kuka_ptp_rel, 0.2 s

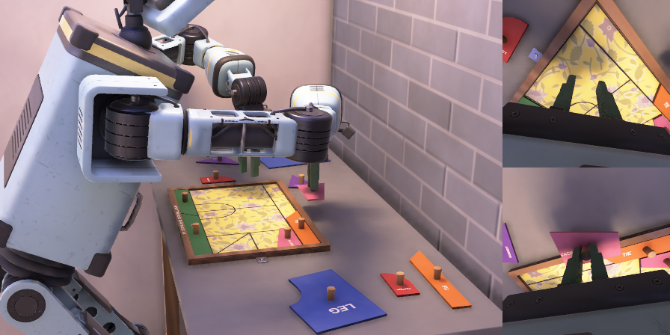R joints 111 8 -89 78 83 -89 80, 533 8 78, 1 0 -100, -18 -98 0, 14. L joints 126 40 -108 121 -91 76 -75, 415 154 78, -1 0 -100, 42 -91 0, 34. Torso joints 399. Base. Camera -120 -1531 696, 29 90 -33, 95 -31 0

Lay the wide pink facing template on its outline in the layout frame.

R: PTP_REL {A1 -0.34, A2 7.79, A3 0.00, A4 14.65, A5 -0.29, A6 -0.66, A7 6.31}
R: GRIP(0.2)
L: PTP_REL {A1 -0.63, A2 -0.38, A3 0.61, A4 -9.56, A5 1.64, A6 0.26, A7 -7.61}
